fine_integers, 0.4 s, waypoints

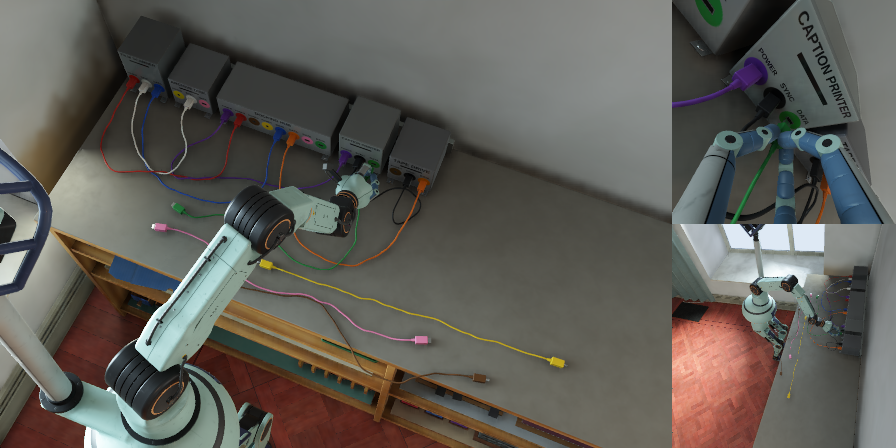R 695 -202 878, 86 -5 -50, 19 -89 41, 5, tips 0 -14 146, 1 1 140, -13 11 147. Base. Camera -206 -454 2512, 41 15 -90, 36 -93 0
69455,-20156,87792,24460,5442,13889,492,0,-1385,14608,74,66,14019,-1278,1051,14705,0,0,0

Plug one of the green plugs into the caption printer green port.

70083,-20354,87642,24431,5438,13922,698,-50,631,13429,-1207,-640,13083,1253,-772,12866,-2,-17,0
